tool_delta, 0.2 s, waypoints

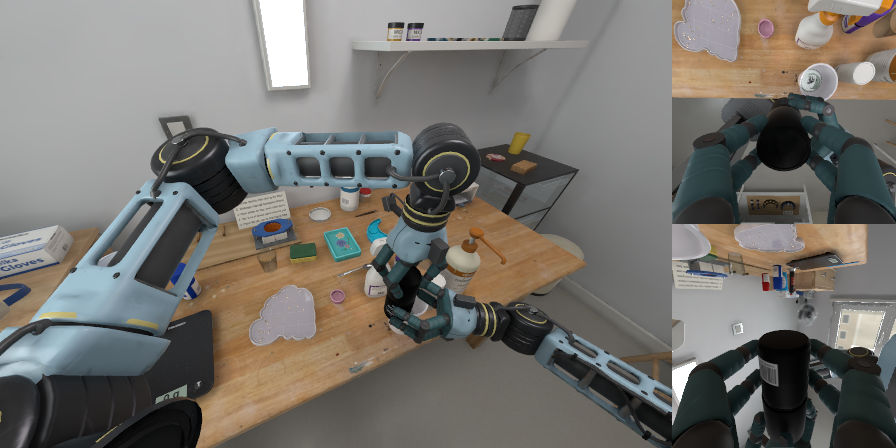R 123 402 246, -97 0 22, -22 0 -97, 42, tips 18 -29 130, 19 30 131, -19 30 131, -19 -29 130. L 121 325 247, 0 100 0, 93 0 38, 32, tips 18 24 130, 19 -24 131, -19 -25 130, -19 25 131. Base. Head 23 39. Camera 619, 0 63 78, 100 0 0

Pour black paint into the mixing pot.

R500500500500500500485t500522494i500463485m500464485r500535486 L501500509500500500485t499478493i504534483m504535483r504464482 B500500500 E500500
